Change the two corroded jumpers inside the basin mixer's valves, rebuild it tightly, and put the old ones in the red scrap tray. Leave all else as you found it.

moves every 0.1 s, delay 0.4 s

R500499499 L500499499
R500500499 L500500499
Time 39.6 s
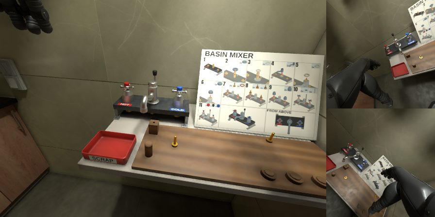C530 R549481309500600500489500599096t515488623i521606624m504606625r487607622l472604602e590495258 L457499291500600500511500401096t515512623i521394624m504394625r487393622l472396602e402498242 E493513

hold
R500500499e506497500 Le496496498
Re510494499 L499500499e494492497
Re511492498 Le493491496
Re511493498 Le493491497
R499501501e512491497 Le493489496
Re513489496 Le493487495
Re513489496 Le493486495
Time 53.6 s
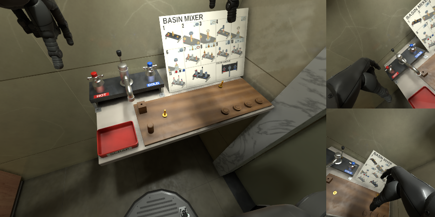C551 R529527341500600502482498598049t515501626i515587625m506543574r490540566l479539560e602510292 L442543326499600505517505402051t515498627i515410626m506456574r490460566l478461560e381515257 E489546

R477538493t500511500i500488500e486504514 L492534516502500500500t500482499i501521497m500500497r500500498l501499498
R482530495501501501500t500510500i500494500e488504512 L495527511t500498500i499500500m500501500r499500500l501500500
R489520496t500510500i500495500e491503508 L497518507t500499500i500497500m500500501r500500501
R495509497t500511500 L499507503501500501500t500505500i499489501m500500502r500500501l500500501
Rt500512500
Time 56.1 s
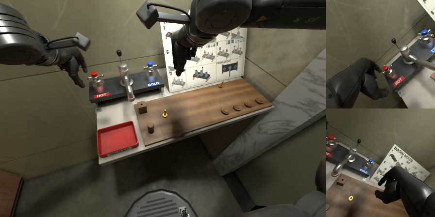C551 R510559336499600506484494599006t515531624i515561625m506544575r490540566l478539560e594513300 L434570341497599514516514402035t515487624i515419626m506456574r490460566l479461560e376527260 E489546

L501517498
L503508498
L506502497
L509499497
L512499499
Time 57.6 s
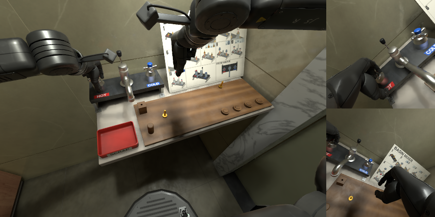C551 R510559336499600506484494599006t515531624i515561625m506544575r490540566l478539560e594514300 L441582350497599513516514402034t515488624i515421625m506456574r490460566l479461560e383531271 E489546

L492499476i499499500
L504499476
L514498480i499502500e500496498
L521498488e507491507
L525499498i500504500
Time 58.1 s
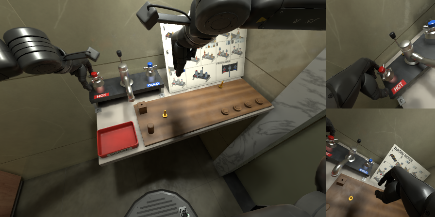C551 R510559336499600506484494599006t515531624i515561625m506544575r490540566l478539560e594514300 L431582348498599514516514402036t515488624i516417625m506456574r490460566l479461560e377533264 E489546

L524498508i500505500
L518499517
L507499522
L496499523
L485498518
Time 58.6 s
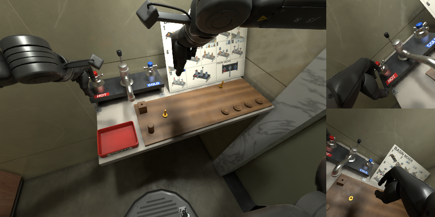C551 R510559336499600506484494599006t515531624i515561625m506544575r490540566l478539560e594514300 L440581341497599514516514402036t515488624i514418625m506456574r490460566l479461560e380530267 E489546

L478498510i501498500
L475498499i501497500e488502485
L477498489e486501481
L485498481i499497500e486503481
R500498499 L495498476i499498500e489502484
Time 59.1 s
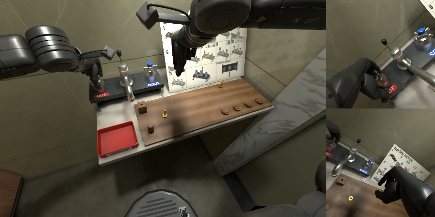C551 R510559336499600506484494599006t515531624i515561625m506544575r490540566l478539560e594513300 L439581351497599513516513402034t515488624i515422625m506456574r490460566l479461560e381532269 E489546

L505499476e494499490
L515499479i499501500e500495498
L522499488i499503500
L525499499i500504500
L523499510i501505500
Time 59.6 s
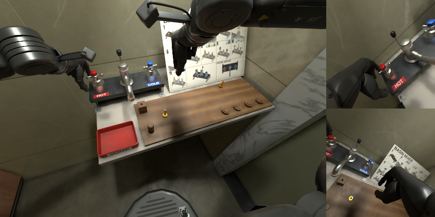C551 R510558336499600506484494599006t515531624i515561625m506544575r490540566l478539560e594513300 L431580345498599514516514402036t515488624i515417625m506456574r490460566l479461560e376532262 E489546

L517499518
L506498522i501501500
L494498523
L484498517i500499500
L478498508i500497500e492502491
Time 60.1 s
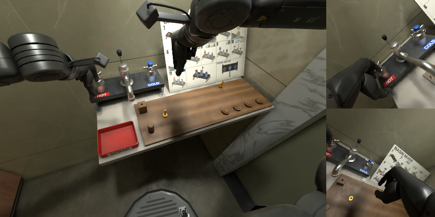C551 R510558336499600506484494599006t515531624i515561625m506544575r490540566l478539560e594513300 L442581343497599513516514402035t515488624i514420625m506456574r490460566l479461560e381530269 E489546

L476499498e488501485
L478498488i500496500
L485499480i499497500
L495499475
L506499476
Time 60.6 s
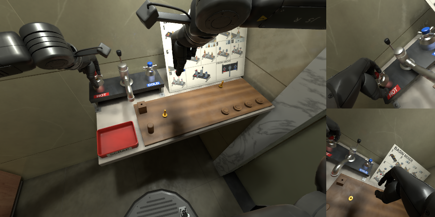C551 R510559336499600506484494599006t515531624i515561625m506544575r490540566l478539560e594513300 L436580351498599513516514402034t515488624i516421625m506456574r490460566l479461560e380531267 E489546

L516498481
L523499490i500503500
L526499501i500504501e513492517
L522499511i500504501e515493519
L514498519e515495518
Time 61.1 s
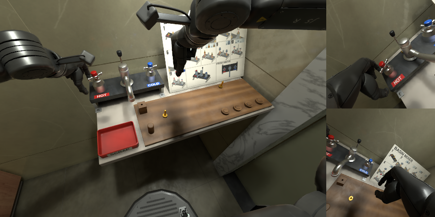C551 R510559336499600506484494599006t515531624i515561625m506544575r490540566l478539560e594514300 L432581342498599514516514402037t515488624i515415625m506456574r490460566l479461560e375532261 E489546

L504499522i500501500
L493499521
L485499516i501499499
L482498508
L484499501i500498500
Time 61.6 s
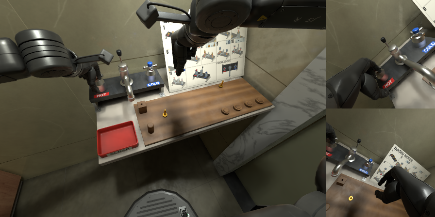C551 R510558336499600506484494599006t515531624i515561625m506544575r490540566l478539560e594513300 L442580346497599513516514402035t515488624i515420626m506456574r490460566l479461560e383529270 E489546

L488499497
L493499497
hold
L499499499
hold
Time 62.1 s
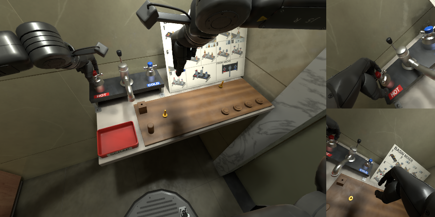C551 R510559336499600506484494599006t515531624i515561625m506544575r490540566l478539560e594513300 L435580351498599513516514402035t515488624i515419625m506456574r490460566l479461560e380531268 E489546

hold
hold
L502498504496500499500
L504496508491500498500t500497500i500503500
L505496509490500498500t500492500i500508500
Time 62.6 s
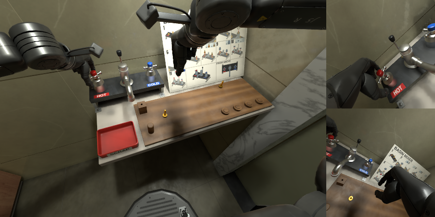C551 R510559336499600506484494599006t515531624i515561625m506544575r490540566l478539560e594513300 L434580351497599514516514402035t515488624i515419626m506456574r490460566l479461560e380532267 E489546

L504497507492500499500t500488500i500512500
L502498503t500489500i500513500
L501498500t500490500i501514500
Lt500490500i500507500
Lt499491500i500507500
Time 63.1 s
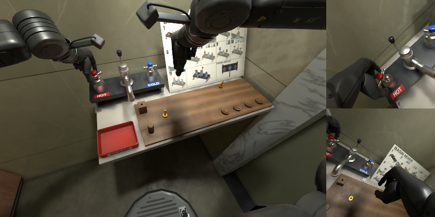C551 R510559336499600506484494599006t515531624i515561625m506544575r490540566l478539560e594513300 L435580354500600502516502401028t515483625i515423626m506456574r490460566l479461560e384530272 E489546

Lt500498499i500507498m500500499
Lt501493497i502514495m500500497r500500497l500500498
Lt501491496i503516494l501500497
Lt501492497i501507497m500500497r500500497
Lm500500497r500500497l501499497
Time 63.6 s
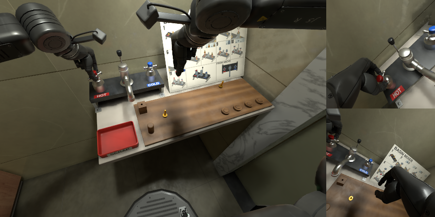C551 R510559336499600506484494599006t515531624i515561625m506544575r490540566l478539560e594513300 L436579354500600500516500401010t515471625i515435626m506456574r490460566l479461560e385530272 E489546

Lt501491498m500500497r500500497
Li501507498m500500497r500500497l500500498
Lm500500497r500500497l500500498
hold
Li501508498m500500497r500499497l500499498
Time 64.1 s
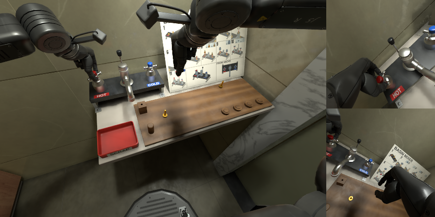C551 R510559336499600506484494599006t515531624i515561625m506544575r490540566l478539560e594513300 L436579354500600500516500401010t515472624i515439625m506456570r490460562l479460556e385530272 E489546

hold
Lm500500497l500499498
hold
Lm500499498r499499499l500499499
hold
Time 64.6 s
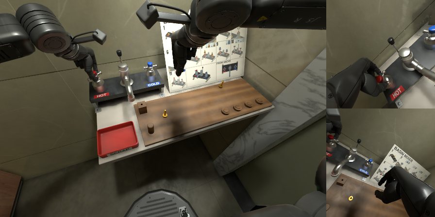C551 R510559336499600506484494599006t515531624i515561625m506544575r490540566l478539560e594513300 L436579354500600500516500401010t515472624i515438625m506456566r490459558l479460553e384530272 E489546

hold
Lr500498499
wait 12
L501493499e502495500
L501487499e502493499
L500478499e502491498
R499499499 L499471498e502489497
R490499501 L495469494500501500500t500490498i502510497e499487492
